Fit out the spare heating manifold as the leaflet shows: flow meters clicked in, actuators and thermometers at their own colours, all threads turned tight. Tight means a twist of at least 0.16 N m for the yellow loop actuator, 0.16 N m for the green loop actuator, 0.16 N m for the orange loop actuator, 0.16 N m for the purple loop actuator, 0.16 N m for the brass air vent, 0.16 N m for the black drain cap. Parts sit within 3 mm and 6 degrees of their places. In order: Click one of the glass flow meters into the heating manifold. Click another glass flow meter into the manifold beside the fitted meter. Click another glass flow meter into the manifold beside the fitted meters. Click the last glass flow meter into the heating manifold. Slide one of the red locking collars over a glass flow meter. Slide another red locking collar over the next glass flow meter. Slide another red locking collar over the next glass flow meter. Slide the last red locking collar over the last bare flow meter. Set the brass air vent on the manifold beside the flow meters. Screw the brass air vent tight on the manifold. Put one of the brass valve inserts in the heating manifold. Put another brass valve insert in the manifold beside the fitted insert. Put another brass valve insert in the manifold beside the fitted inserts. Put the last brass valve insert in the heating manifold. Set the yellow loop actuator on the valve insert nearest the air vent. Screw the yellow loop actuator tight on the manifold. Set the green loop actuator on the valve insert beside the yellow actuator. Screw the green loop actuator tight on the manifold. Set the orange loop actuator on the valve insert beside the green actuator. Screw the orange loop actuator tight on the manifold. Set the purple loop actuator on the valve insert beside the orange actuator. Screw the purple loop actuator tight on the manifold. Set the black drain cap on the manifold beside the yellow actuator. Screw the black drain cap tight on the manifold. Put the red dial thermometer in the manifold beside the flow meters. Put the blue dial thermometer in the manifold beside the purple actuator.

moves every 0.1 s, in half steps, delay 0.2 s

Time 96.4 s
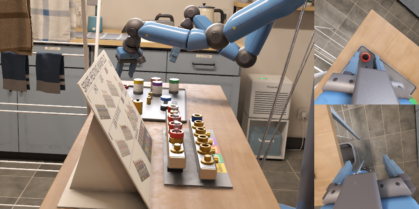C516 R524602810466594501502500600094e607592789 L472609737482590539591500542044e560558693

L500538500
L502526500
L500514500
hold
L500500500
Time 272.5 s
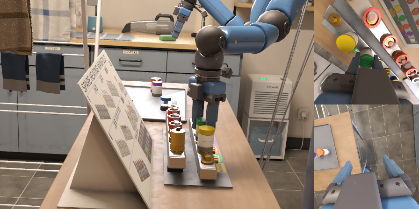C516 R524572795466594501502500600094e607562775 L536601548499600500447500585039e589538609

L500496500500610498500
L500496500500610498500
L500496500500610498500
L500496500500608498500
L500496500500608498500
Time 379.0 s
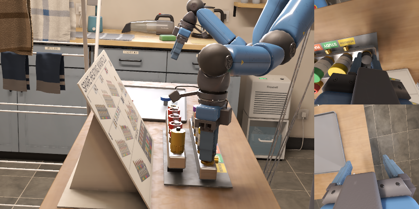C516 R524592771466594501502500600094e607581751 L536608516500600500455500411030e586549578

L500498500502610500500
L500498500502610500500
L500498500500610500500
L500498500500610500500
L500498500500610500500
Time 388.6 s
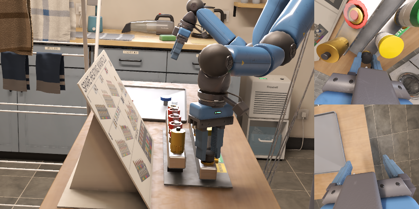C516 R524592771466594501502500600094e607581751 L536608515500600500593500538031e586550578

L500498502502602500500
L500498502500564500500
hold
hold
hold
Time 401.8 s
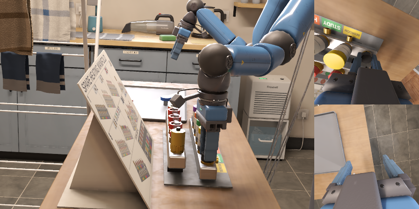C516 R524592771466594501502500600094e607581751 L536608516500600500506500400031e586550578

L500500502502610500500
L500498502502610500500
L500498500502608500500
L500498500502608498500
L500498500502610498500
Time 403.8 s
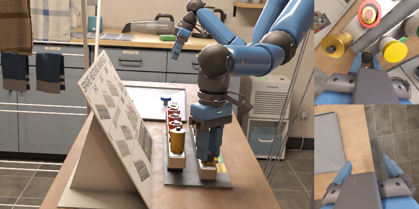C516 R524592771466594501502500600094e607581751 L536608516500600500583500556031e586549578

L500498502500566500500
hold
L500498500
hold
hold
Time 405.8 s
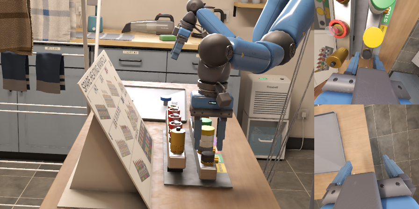C516 R524592771466594501502500600094e607581751 L536600516499600499600501500042e586549578

L469454570489480513500
L462476588491474515500
L459492598495472514500
L459498602499472514500
L459502602501474512500
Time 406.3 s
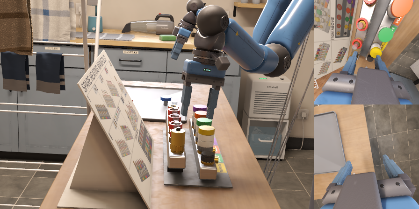C516 R524592771466594501502500600094e607581751 L528587534488599489598514517054e587560589

L459502602505474512500
L459500602507474511500
L459498602507474509500
L461500602509474509500
L461500604511474509500
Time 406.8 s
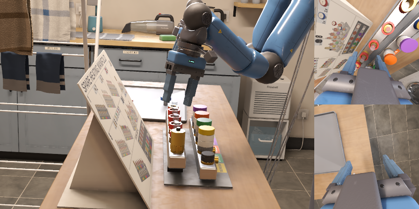C516 R524592771466594501502500600094e607581751 L517587561481597487588523542054e587569605

L461502604512474507500
L461502602512474505500
L461506602512474503500
L461512602514474501500
L463520602514474499500
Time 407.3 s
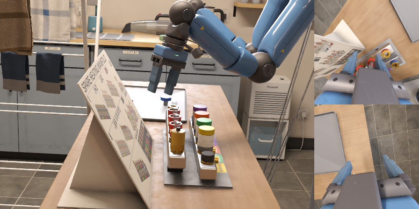C516 R524592771466594501502500600094e607581751 L506588590477597492573523564054e585571617

L465526600512474497500
L465532600512474495500
L467534598511474491500
L469534598509474485500
L467534598507474482500
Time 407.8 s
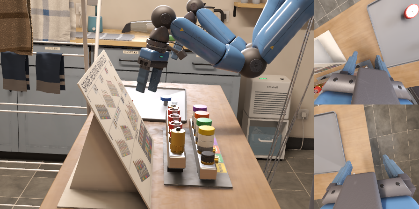C516 R524592771466594501502500600094e607581751 L496595618482598498555512583054e580569627

L467536598505474482500
L468534596503474486500
L468530596503474490500
L468526592502474494500
L473520576500478498500
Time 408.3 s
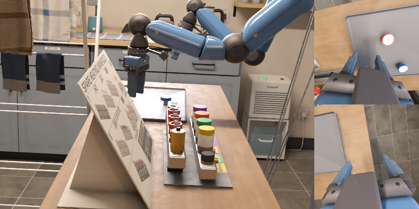C516 R523592771466594501502500600094e607581751 L487605645498600500533501594054e568560638

L478514559500484500500
L486508535502490502500
L493502516
hold
hold
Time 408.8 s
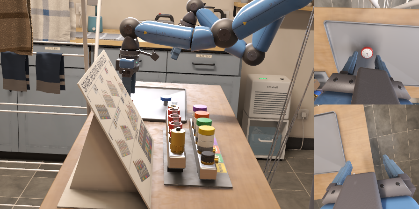C516 R524592771466594501502500600094e607581751 L481609661500600500517500598054e560549647

hold
hold
hold
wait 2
L498502502
L496506502
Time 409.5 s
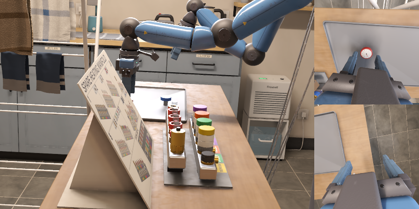C516 R524592771466594501502500600094e607581751 L481609661500600500518500598054e560549647

L496514500
L498524500
L500528500
L502526500
L500518500
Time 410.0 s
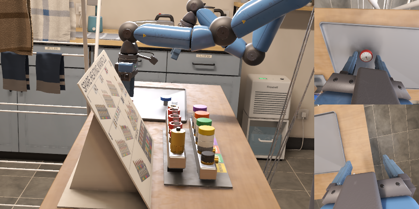C516 R524592771466594501502500600094e607581751 L480613662500600500518500598054e559547648

L500510500
hold
hold
hold
L500500500498500500460
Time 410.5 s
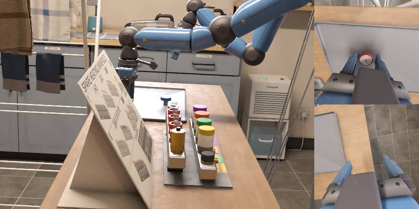C516 R524592771466594501502500600094e607581751 L480617662500600500518500598054e558547648

L500498500498500500460
L500498500500500500460
hold
L500500500500500500460
L500500500500500500461
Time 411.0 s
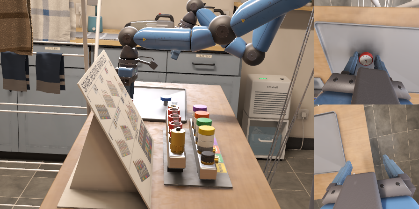C516 R524592771466594501502500600094e607581751 L480617662500600500518500598043e558547648

hold
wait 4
R500496500 L500496500
R500484500e500484500 L500484500e502486500
R500468500e500468500 L500468500e500468500
R500456500e498458500 L502454500e500460500
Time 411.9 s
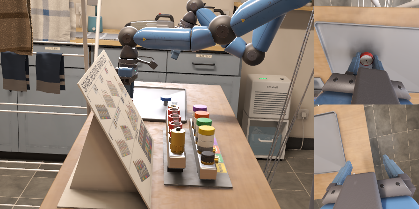C516 R524591771466594501502500600094e607581751 L480616662500600500518500598038e558546648

R502448500e494456502 L502446500e502462498
R502450500e496458502 L502452500e502462500
R502460500e500460500 L502460500e500460500
R500462500e502460500 L500462500e500460500
R500460500e500460500 L500460500e500460500
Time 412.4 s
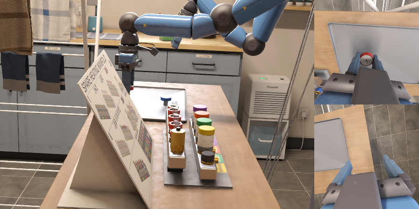C516 R524579771466594501502500600094e606571751 L480604662500600500518500598038e558537648

R500460500e500460500 L500460500e500460500
R500460500e500460500 L500460500e500460500
R502468500e504462498 L500466498e498460500
R502482500e508472497 L500482498e498466500
L500494500
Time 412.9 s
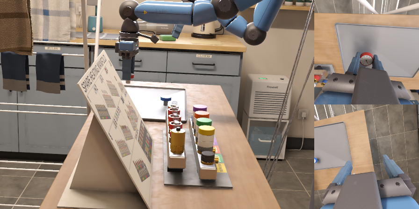C516 R523568771466594501502500600094e606560751 L480593662500600500518500598038e558526648

hold
hold
hold
L502498500
L504498496
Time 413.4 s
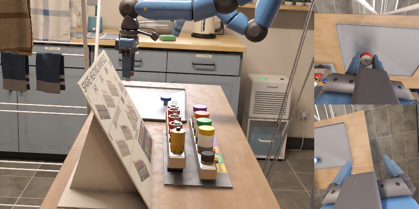C516 R524567771466594501502500600094e607557751 L480592662500600500518500598038e558521648

L505498492500504500500
L511498483500512500500
L518498471500520500500
L525498460500526500500
L529496450500532500500
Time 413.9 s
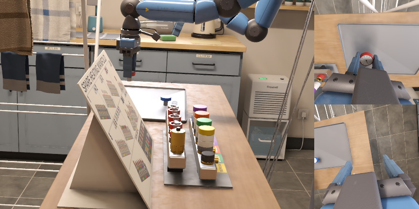C516 R524567771466594501502500600094e607556751 L482592659500600500524500597038e560524647

L534498444500536498500
L534496444500536498500
L534496444500536500500
L534496444500538500500
L534496446500538500500
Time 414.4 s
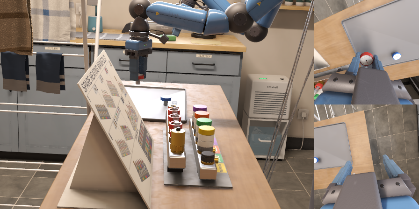C516 R524567771466594501502500600094e607556751 L490591645500600500553500585038e569535640

L532496446500536500500
L532498444498536498500
L534500444498538498500
L534500444500538500500
L534500444500536500500
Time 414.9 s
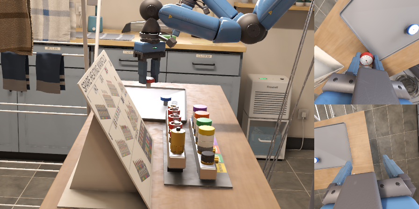C516 R524567771466594501502500600094e607556751 L499590629500600500580500561038e577543633

L534498444500536500500
L534498444500536500500
L534500444500538498500
L532502444498538498500
L532506446498536500500
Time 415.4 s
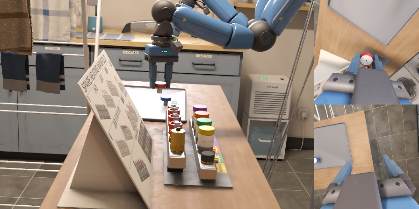C516 R524567771466594501502500600094e607556751 L508590614500600500596500529038e585548627

L532510448500534500500
L527512456500528500500
L520514467500522500500
L511510481500514500500
L505506490500506500500
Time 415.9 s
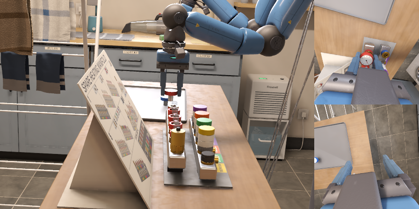C516 R524567771466594501502500600094e607556751 L516593600500600500600500498038e591550623

hold
R500500500 L502500500
hold
hold
hold
hold
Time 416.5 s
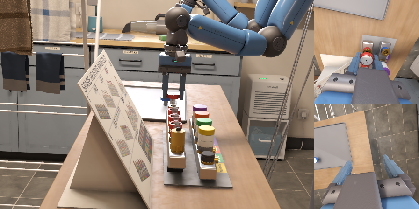C516 R524567771466594501502500600094e607556751 L518594598500600500600500494038e592551622

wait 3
L500502500
L500506500
L500508500500502500500
L502508502
L502508502
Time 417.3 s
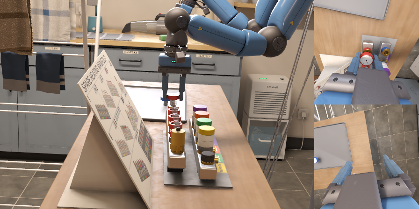C516 R524567771466594501502500600094e607556751 L517595598500600500600500493038e592551622

L502510500
hold
L502512500
hold
hold
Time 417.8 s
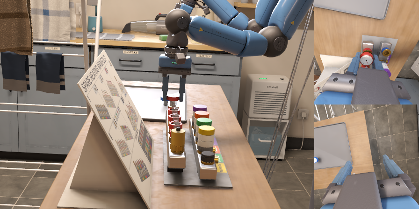C516 R524567771466594501502500600094e607556751 L517596598499600500600501493038e592551622

hold
L500508500
L502502500
hold
L504502502
L504504502
L504506500
L504508500
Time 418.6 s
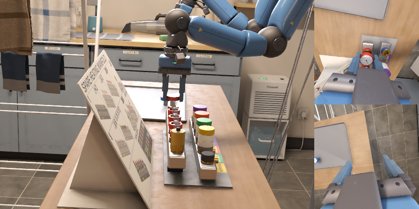C516 R524567771466594501502500600094e607557751 L518596598500600500600500493038e593551622

L504512500
hold
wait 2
L502508500
L500504500
L500502498
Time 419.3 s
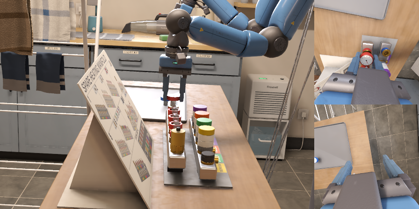C516 R524567771466594501502500600094e607556751 L518596598499600500600501493038e593551622

hold
L500504498
L502504498
L502504500
hold
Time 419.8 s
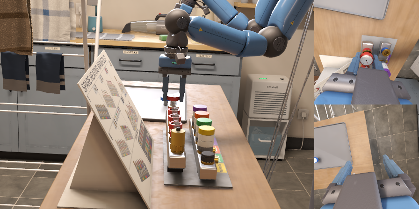C516 R524567771466594501502500600094e607557751 L518596598500600500600500493038e592551622

L502504502
L500504502
hold
L498504502
hold
L498504500
L500504498
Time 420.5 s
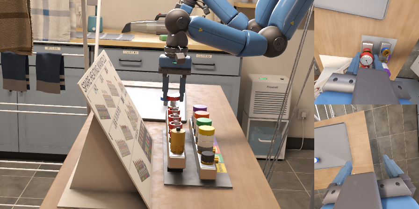C516 R524567771466594501502500600094e607556751 L518596598500600500600500493038e592551622

hold
hold
L502506500
L502508500
L502512500
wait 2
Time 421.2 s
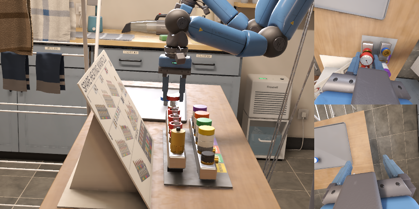C516 R524567771466594501502500600094e607556751 L518596598499600500600501493038e593551622

hold
L500508500
L500504498
hold
L500504496
L502504496
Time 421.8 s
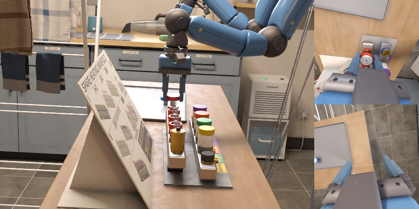C516 R524567771466594501502500600094e607557751 L518596598500600500600500493038e592551622

L504504496
L506504500
L504504502
L502504504
L498500504
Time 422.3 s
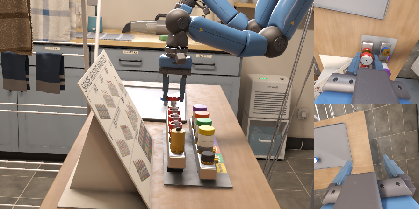C516 R524567771466594501502500600094e607556751 L518596598499600500600501493038e593551622

L496498504
L494498502
L494498500
L494498498
L496498496
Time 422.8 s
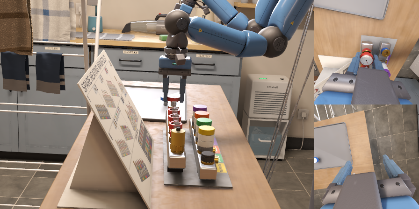C516 R524567771466594501502500600094e607556751 L518596598501600500600499493038e592551622

hold
L498498498
L498500500
L498504502
L498506500
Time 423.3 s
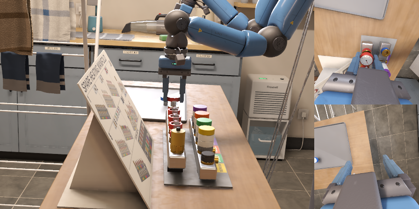C516 R524567771466594501502500600094e607556751 L518596598501600500600499493038e592551622

L498504500
hold
hold
L498504500
L498510500
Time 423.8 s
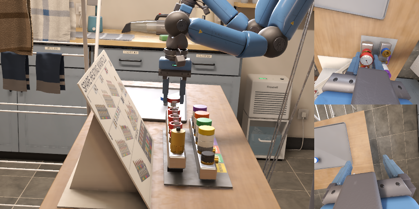C516 R524567771466594501502500600094e607556751 L518597598500600500600500493038e593551622

L498514500
L498514500
L498512500
hold
L498502500
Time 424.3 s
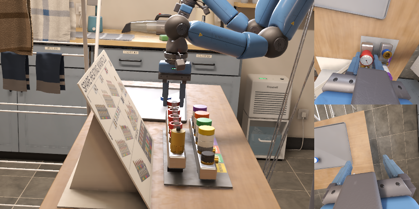C516 R524567771466594501502500600094e607556751 L518600598500600500600500493038e593551622

hold
hold
L498502500500500500513
hold
hold
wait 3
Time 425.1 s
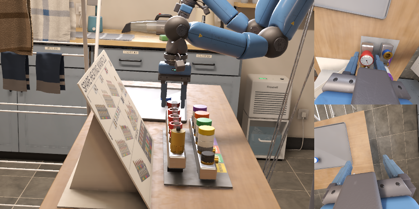C516 R524567771466594501502500600094e607557751 L518601598500600500600500493051e593551622

hold
hold
L500492500
L500482502500498500500
L499466512500494500500
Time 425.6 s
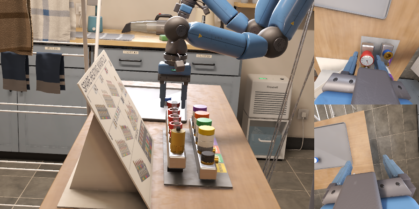C516 R524567771466594501502500600094e607556751 L518601598500600500600500493051e593551622

L500458526500490500503
L499466546500484500500
L498480564500476500500
L497492582500470500500
L496498590500466500500
